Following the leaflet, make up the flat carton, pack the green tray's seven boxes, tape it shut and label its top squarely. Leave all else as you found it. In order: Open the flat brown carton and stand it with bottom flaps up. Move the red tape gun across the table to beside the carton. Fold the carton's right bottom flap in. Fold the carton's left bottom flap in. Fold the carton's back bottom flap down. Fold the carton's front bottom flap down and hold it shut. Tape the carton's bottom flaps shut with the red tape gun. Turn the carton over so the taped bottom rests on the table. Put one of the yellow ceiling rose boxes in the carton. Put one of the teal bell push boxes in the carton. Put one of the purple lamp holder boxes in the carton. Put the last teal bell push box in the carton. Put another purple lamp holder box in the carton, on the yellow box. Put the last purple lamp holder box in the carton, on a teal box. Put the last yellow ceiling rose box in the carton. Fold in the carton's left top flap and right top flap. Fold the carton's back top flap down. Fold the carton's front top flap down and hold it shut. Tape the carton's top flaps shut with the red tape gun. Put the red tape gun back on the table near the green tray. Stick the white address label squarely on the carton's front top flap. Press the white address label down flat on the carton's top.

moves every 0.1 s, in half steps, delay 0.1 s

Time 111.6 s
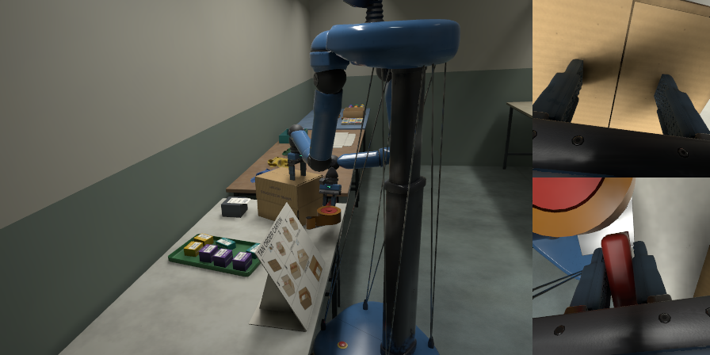C518 R565688696486594469409500541026e650622696 L530660731499600501432500427074e549618655

R549424585
R547426583500500500500
R539428580501496501500
R522432575503486508500 L497518497500500500500
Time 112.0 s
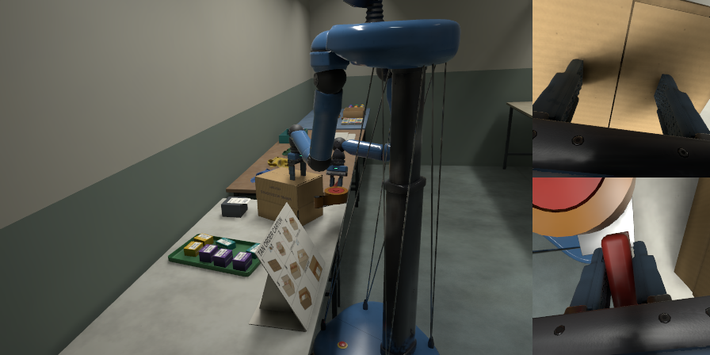C518 R575672714486594470408499539026e651621688 L530660731499600501432500427074e549618655

R503438568506476514500 L497518497501500501500
R482446561510466521500 L497518497503500503500
R466454554514458525500 L497518497506500506500
R461458551517454528500 L499518496510500510500
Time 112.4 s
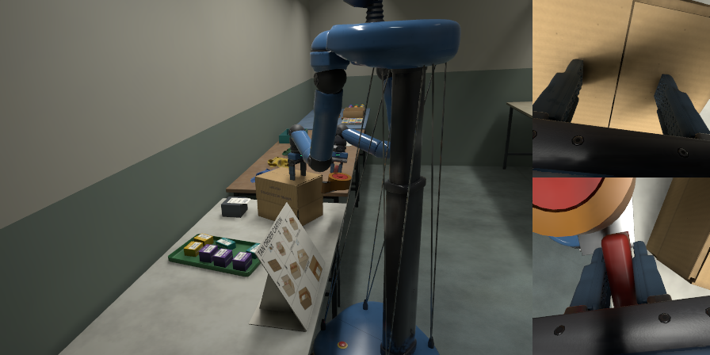C518 R573660727479594473403482515026e643622690 L530660731497600503432500427074e550618653

R461458548516454530500 L497516497513500515500
R462456547516456530500 L497516497516500518500
R462456547517456528500 L497518497518500518500
R462456547519456530500 L497518497518500521500
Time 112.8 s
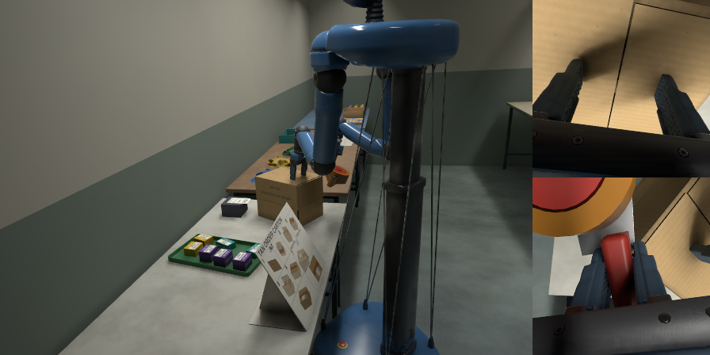C518 R565651737466591477411461477026e636623696 L530660731484598515432500427074e553621646

R459454547519456530500 L497518497518500521500
R455450545517458531500 L497518497517500520500
R454448544517458531500 L497518497514500517500
R451446544519458532500 L497520497511500511500
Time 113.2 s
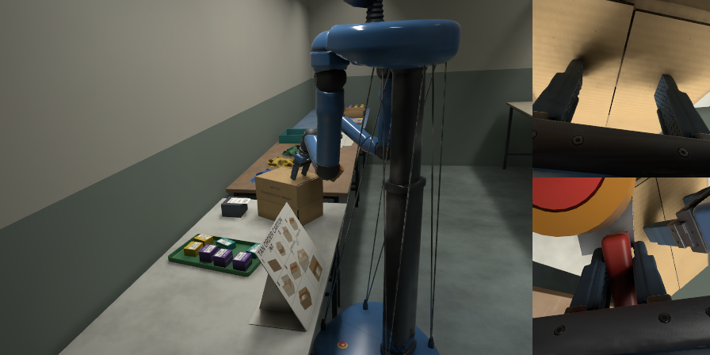C518 R556640746453585477435449443026e629623704 L530659731470591528432500427074e555623637

R448442544519456532500 L496520499509500508500
R445440541517456531500 L496520499504500504500
R442440541516458530500 L496522499501500501500
R438440540514458531500
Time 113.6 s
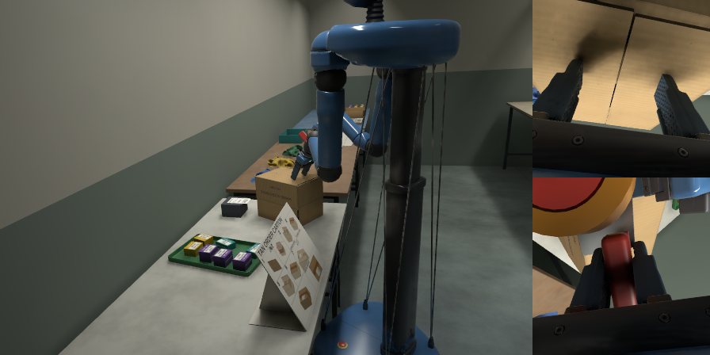C518 R545627755441575471472447420026e620621716 L530659731465588533432500427074e556623633

R435440537516456532500
R435444534517456531500
R432446531517456531500
R428452527517458531500
